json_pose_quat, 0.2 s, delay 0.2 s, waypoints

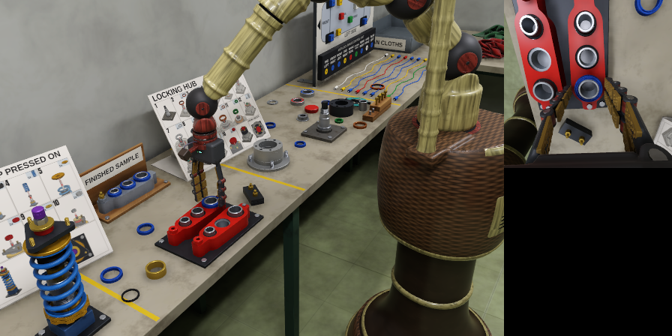R 383 587 69, 0 1 -100, 97 25 0, 62. Base. Camera -621 1229 799, 69 -54 -48, -64 -77 -5
{"arm": {"position": [0.383, 0.587, 0.069], "rotation": [0.004, -0.613, -0.790, -0.001], "gripper": 0.062}, "base": [0.000, 0.000, 0.000]}

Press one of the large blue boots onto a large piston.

{"arm": {"position": [0.383, 0.588, 0.080], "rotation": [0.002, -0.612, -0.791, -0.003], "gripper": 0.059}, "base": [0.000, 0.001, 0.000]}
